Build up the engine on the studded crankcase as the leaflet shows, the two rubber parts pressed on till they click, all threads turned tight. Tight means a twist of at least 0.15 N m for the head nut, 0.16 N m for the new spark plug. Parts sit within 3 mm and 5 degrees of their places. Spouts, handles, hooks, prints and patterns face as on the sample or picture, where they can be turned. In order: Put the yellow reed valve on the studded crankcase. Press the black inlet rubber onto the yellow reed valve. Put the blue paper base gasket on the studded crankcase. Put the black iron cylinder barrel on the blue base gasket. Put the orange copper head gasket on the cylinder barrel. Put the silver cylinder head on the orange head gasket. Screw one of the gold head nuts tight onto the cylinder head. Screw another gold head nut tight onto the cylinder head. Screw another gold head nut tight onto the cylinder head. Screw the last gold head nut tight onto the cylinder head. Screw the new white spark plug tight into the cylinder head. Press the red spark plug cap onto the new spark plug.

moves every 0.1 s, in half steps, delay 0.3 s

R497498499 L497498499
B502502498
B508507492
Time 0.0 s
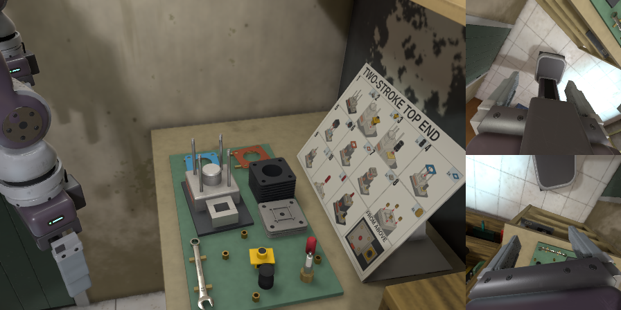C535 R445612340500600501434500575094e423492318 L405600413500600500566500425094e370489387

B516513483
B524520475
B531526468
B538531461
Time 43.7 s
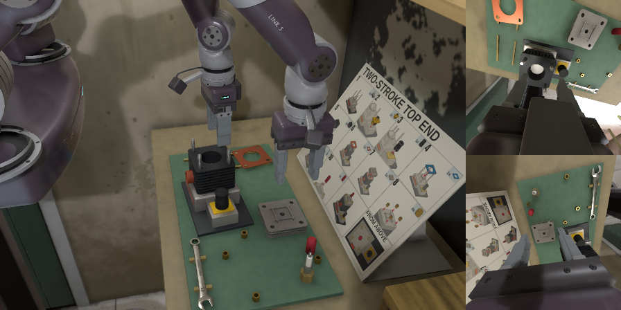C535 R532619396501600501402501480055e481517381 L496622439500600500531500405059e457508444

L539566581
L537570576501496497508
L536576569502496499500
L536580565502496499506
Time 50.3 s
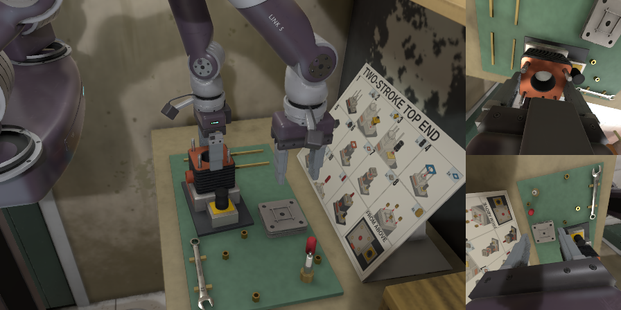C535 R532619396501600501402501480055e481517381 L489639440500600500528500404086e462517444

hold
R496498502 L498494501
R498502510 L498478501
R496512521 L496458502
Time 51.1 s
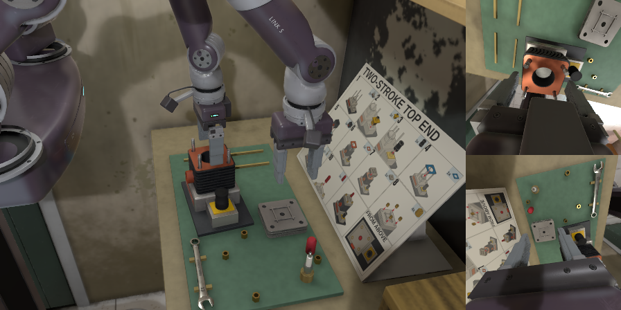C535 R532622399501600501402501480055e481518382 L489633440500600501528500404094e460514444

R494596553 L440456578
R494592546 L436470584
R496572532501500497500 L436482584
R499552518 L434490585
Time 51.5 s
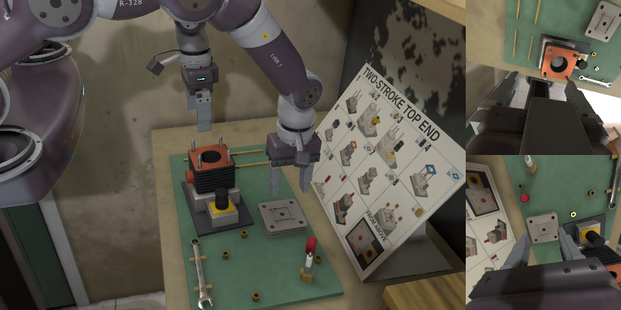C535 R532641411500600500402500480055e486533390 L481618451501600500528500404094e449500451

R499532507 L435498587e474486550
R498520501 L435504587e479492553
R500508500 L439514581e485502552
R497504499 L445520569e489510550
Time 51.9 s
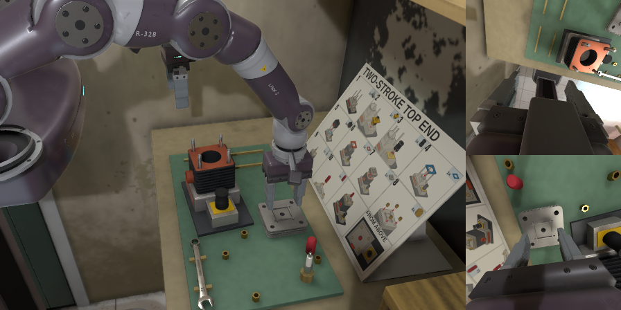C535 R531656417500600500402501480055e487548396 L468615469501600500528499404094e440494461

L461520547e499512538
L477518527e504512524
L487512510e506508513
Le502502504
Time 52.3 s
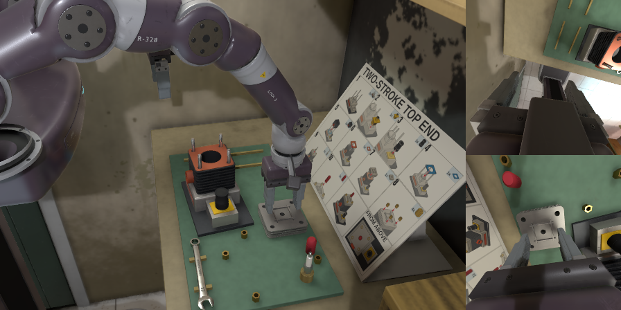C535 R531658418501600501402501480055e487550396 L456618484501600499528499404094e436494472

hold
hold
hold
hold
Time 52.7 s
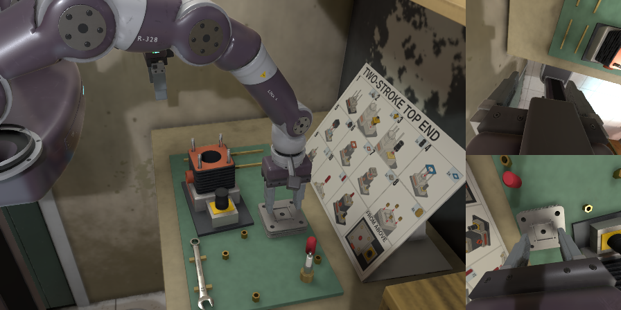C535 R531658418501600501402501480055e487550396 L454620486500600500528500404094e436496476

L501498497
hold
hold
hold
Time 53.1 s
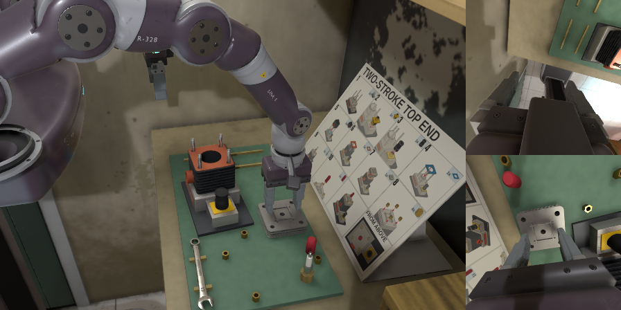C535 R531658418501600501402501480055e487550396 L454620486500600500528500404094e436496475

R499506498
R499516498
R499520498
R499516498
R499508498
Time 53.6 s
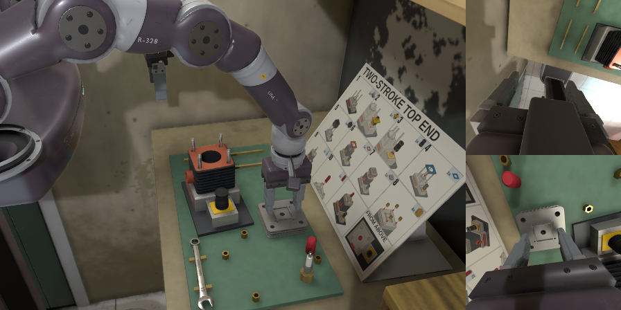C535 R531659418501600501402501480055e487551396 L454620486500600500528500404094e436496475

hold
hold
R497498497500500500472
hold
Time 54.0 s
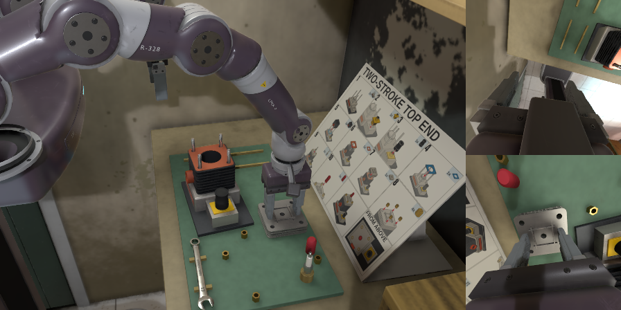C535 R532662418501600501402501480055e488554396 L454620486500600500528500404094e436496475

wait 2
R499496498
R499478498
R498454501
R498422501 L497498499
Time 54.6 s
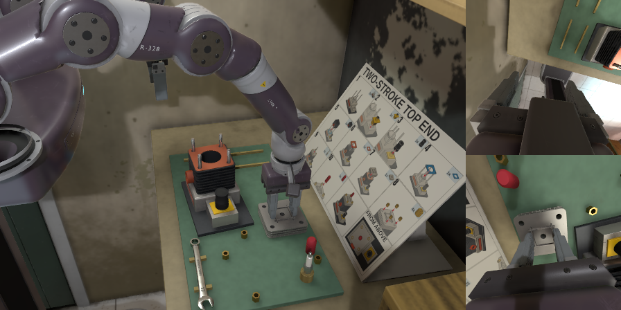C535 R531662417501600501402501480039e488554396 L454620486500600500528500404094e436496475

R494396501
R487386506
R480386509
R470392515500498500500
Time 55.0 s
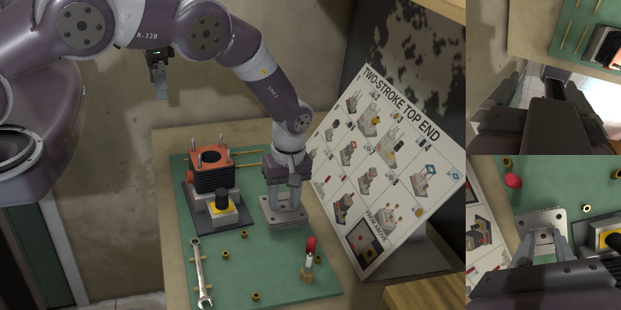C535 R531654418501600501402501480039e487546396 L455620486500600500528500404094e436496475

R457398523500496500500
R442408531499496503500
R431418536501496502500
R419436544501494502500
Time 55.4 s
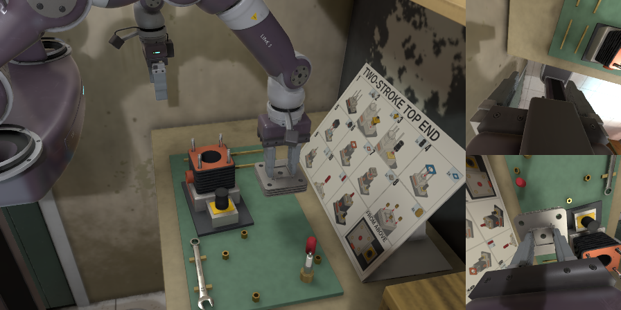C535 R527631420502600501402502480039e481527395 L454620486500600500529500404094e436496475

R411454547500494500500
R406478549500494500500
R406498551501494502500
R420518543
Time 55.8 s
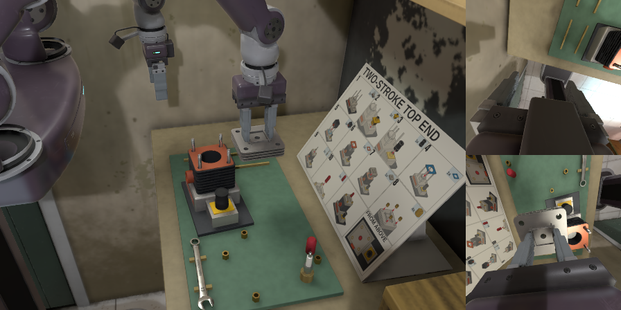C535 R513615427501600501403501477039e469512397 L454620486500600500528500404094e436496475

R440532532501496502500
R465534515
R485526504
R496518500
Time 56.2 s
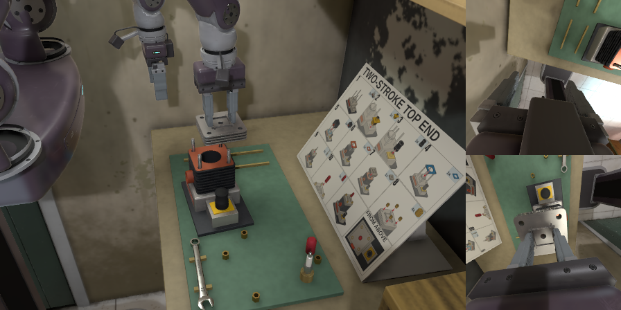C535 R495614438501600501404501473039e459508403 L454620487500600500528500404094e436496475

R497514499
hold
hold
hold
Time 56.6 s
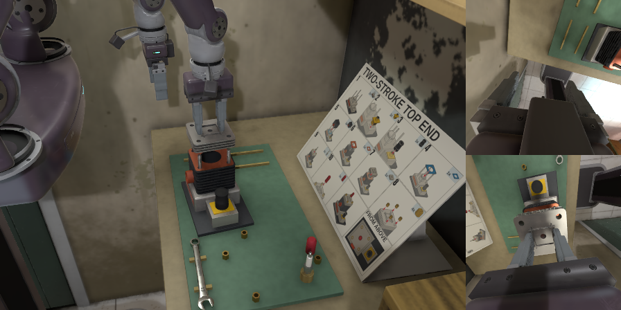C535 R490621440500600501404501472039e459511406 L454620487500600500528500404094e436496475

hold
R498498496
hold
R498500496
R498502496499498498500
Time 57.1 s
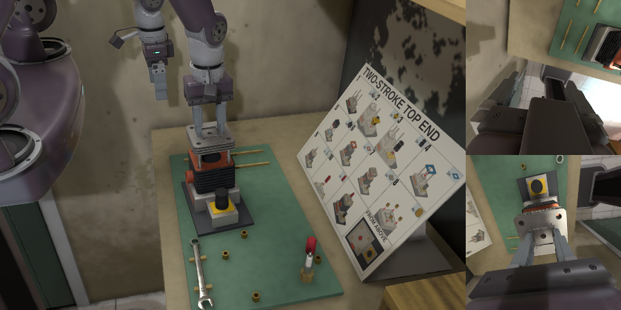C535 R490622440500600501404501472039e459512406 L454620487500600500528500404094e436496475

R498506494
R497510497
R497518497
R498524496
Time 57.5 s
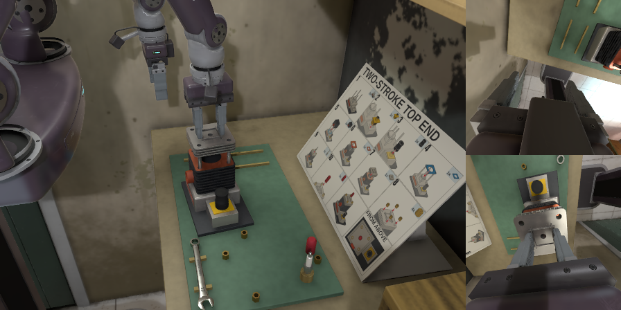C535 R490623440501600501404501471039e459512406 L454620487500600500528500404094e436496475

R498526496
R499526498
R499520498
R497512497
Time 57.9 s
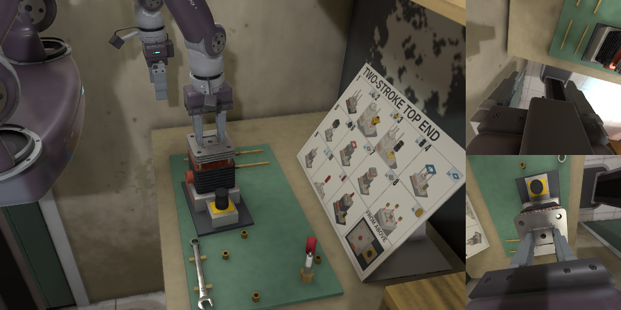C535 R490628440501600501404501471039e461515408 L454620487500600500528500404094e436496475

R497504497
hold
hold
R498502496498500501511
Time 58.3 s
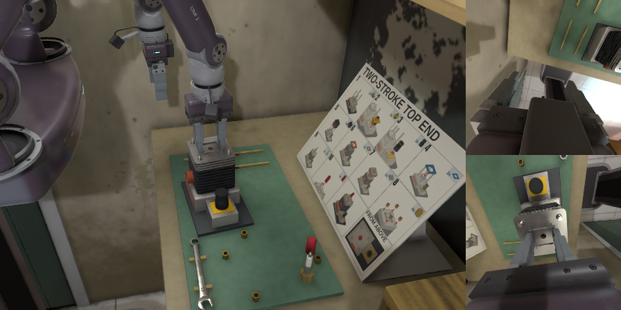C535 R490632440501600501404501471039e462519409 L454620487500600500528500404094e436496475

hold
hold
R498500496499500498500
R498498496
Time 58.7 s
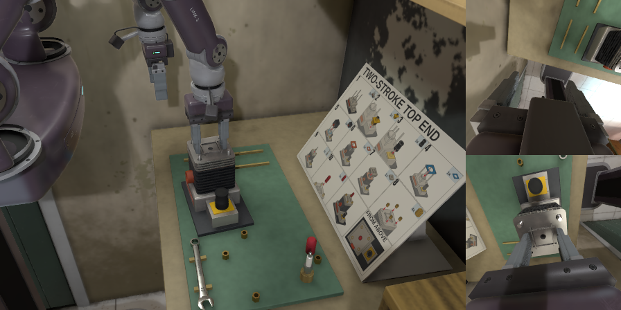C535 R490632440500600501404500471050e462519409 L454620486500600500528500404094e436496475

R499480498
R499458494500500500495
R512444471500504500500
R527450445500510500488
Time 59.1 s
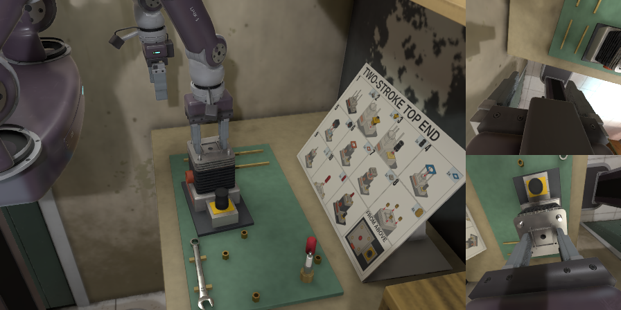C535 R490632440501600501404501471050e462519409 L454620487500600500528500404094e436496475

R539486424500514500500
R546528415500516500494
R544556416500514500500
R540572422498514501495
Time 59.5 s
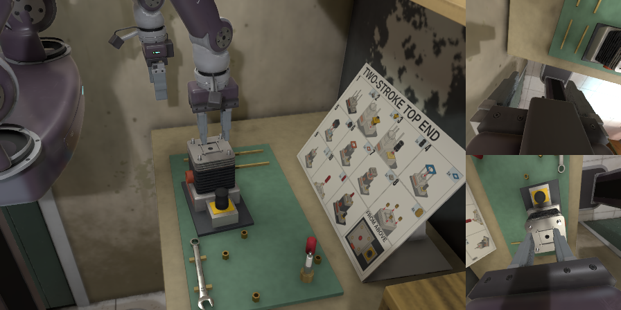C535 R494622432501600501403501475038e461511403 L454620487500600500528500404094e436496475

R535582430497512499500
R530590437499512498497
R524594449499510498500
R518592462499506498500
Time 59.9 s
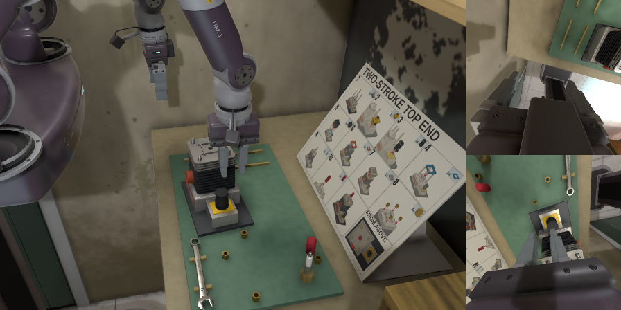C535 R504635416500600501401500486027e471517396 L454620486500600500528500404094e436496475

R509576476
R503556488501502497500
R500536496
R497522497
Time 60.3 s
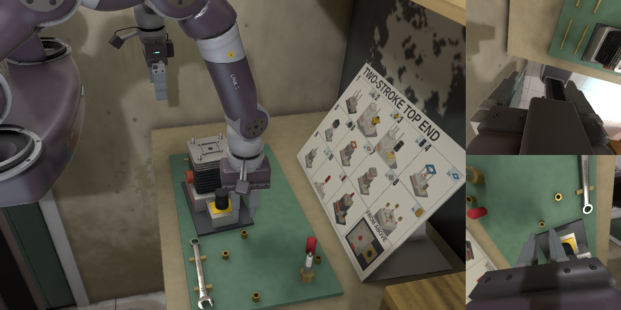C535 R509654406500600500400500492024e481533393 L454620486500600500528500404094e436496475

R497510499
hold
hold
R499498498
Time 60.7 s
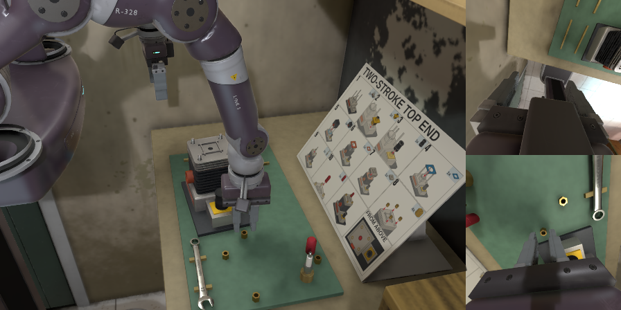C535 R509661405501600501400501492024e483540393 L454620486500600500528500404094e436496475

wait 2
R497508499
R497518499
R499522498
R499518498
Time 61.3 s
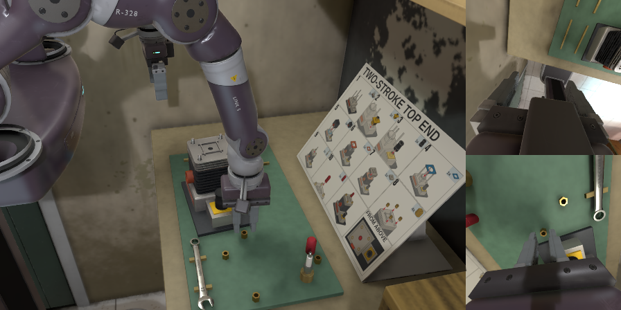C535 R510662406501600501400501492024e483541393 L454620486500600500528500404094e436496475

R497510499
R497502499500498500483
hold
hold
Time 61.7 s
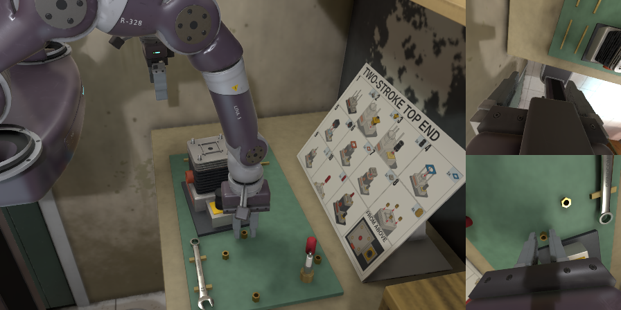C535 R510666405501600501400501492024e484545393 L454620486500600500528500404094e436496475

hold
R499496498
R499482498
R498460501
R495432504500490500500
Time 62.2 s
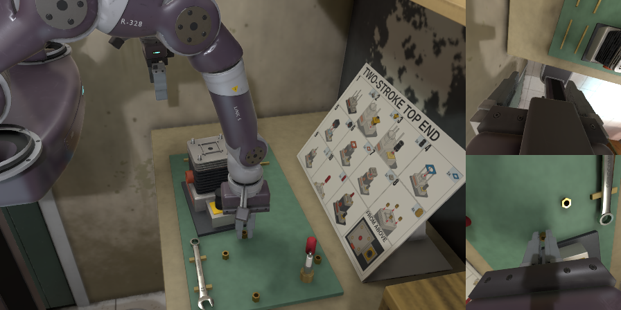C535 R510666406501600501400501491012e484545393 L454620486500600500528500404094e436496475

R494408511500476500500
R491398525498454501500
R488402538498432501500
R486410548498412501500
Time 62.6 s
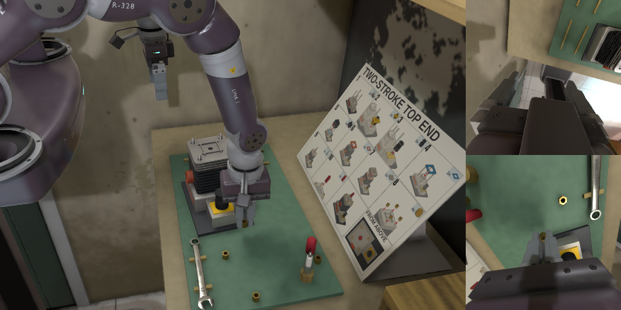C535 R509656406501600501401502486012e482538393 L454620486500600500528500404094e436496475

R483422553501400502500
R482432554501396502500
R482442555501396502500
R482452555500396500500
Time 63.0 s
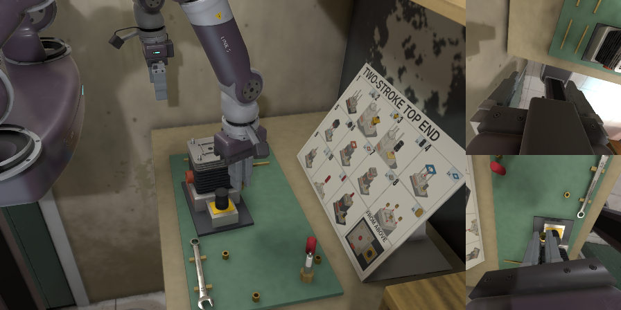C535 R507636415502600500422501438012e474522395 L454620486500600500529500404094e436496475

R482460555500398500500
R484474550500406500500
R486488543501418502500
R491504524501450502500
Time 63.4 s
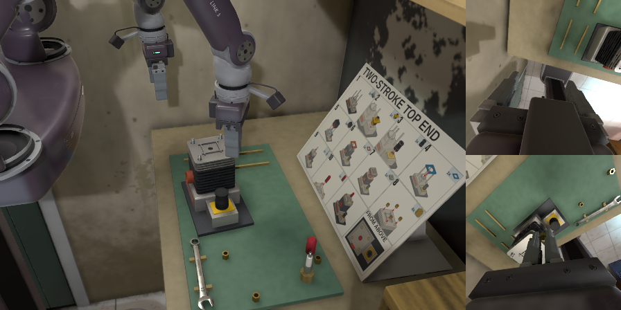C535 R503625427501600500487501401012e468514399 L454620486500600500528500404094e436496475

R497514508502480499500
R497518499502496499500
R498514496
R498508496
